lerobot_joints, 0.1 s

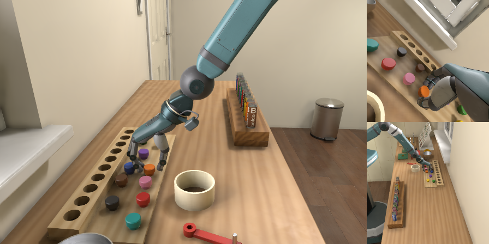R joints -26 51 95 -3 0, 621 290 33, 1 0 -100, 90 44 0, 32, tips 15 24 124, 24 71 126, 6 71 125. Torso joints 687. Base. Camera 257 750 394, 46 -80 -39, -87 -50 -1
{"j1.pos": -25.9, "j2.pos": 51.1, "j3.pos": 94.9, "j4.pos": -3.3, "j5.pos": -0.3, "grip.pos": 33, "thumb_x.pos": 15.2, "thumb_y.pos": 23.7, "thumb_z.pos": 124.4, "index_x.pos": 24.2, "index_y.pos": 70.7, "index_z.pos": 125.9, "middle_x.pos": 5.9, "middle_y.pos": 70.5, "middle_z.pos": 125.2, "t1.pos": 686.7, "forward.pos": 0.0, "left.pos": 0.0, "turn_left.pos": 0.0}

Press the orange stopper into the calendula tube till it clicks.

{"j1.pos": -26.0, "j2.pos": 51.2, "j3.pos": 94.8, "j4.pos": -3.2, "j5.pos": -0.3, "grip.pos": 22, "thumb_x.pos": 15.3, "thumb_y.pos": 28.9, "thumb_z.pos": 124.4, "index_x.pos": 24.1, "index_y.pos": 63.7, "index_z.pos": 124.8, "middle_x.pos": 6.9, "middle_y.pos": 65.4, "middle_z.pos": 125.2, "t1.pos": 686.7, "forward.pos": 0.0, "left.pos": 0.0, "turn_left.pos": 0.0}
